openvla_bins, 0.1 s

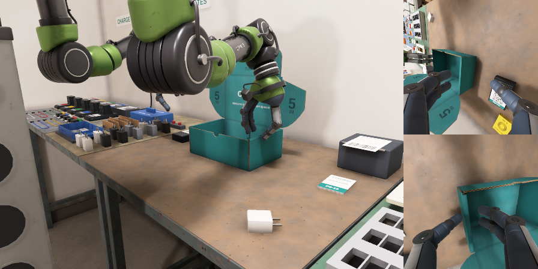R 149 -10 772, -11 87 49, -66 -43 61, 28, tips 0 -23 145, 12 21 147, -12 22 146. L -98 -119 980, 47 85 -25, -52 49 70, 70, tips 0 44 145, 12 -43 146, -12 -43 147. Base. Camera 299, -3 -97 -26

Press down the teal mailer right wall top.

131 123 133 141 122 141 57 128 128 128 128 128 128 128 128 128 128 128 128 128 128 128 143 128 128 128 128 128 128 128 128 128 128 128 128
